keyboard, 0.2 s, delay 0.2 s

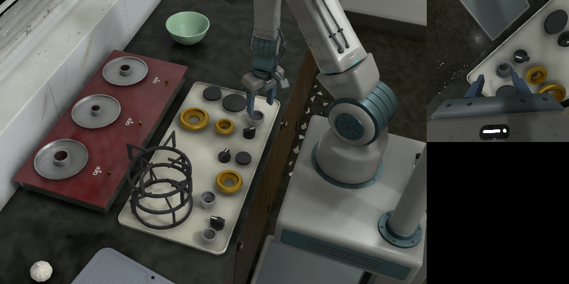R 145 1005 1058, 0 100 0, -82 0 -57, 62. Camera 1067, 1 74 67, 100 -1 0

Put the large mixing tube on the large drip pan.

> a2 f1 s3 e3
